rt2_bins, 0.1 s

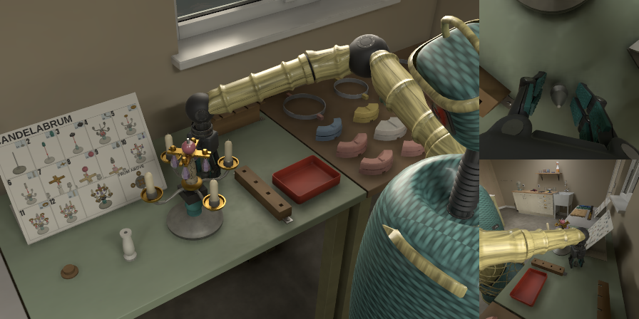R 836 -101 22, -1 -1 -100, 94 33 -1, 56. Camera -168 734 1062, 57 -56 -61, -71 -71 -1

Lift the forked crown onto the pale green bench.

0 128 128 130 128 128 128 127
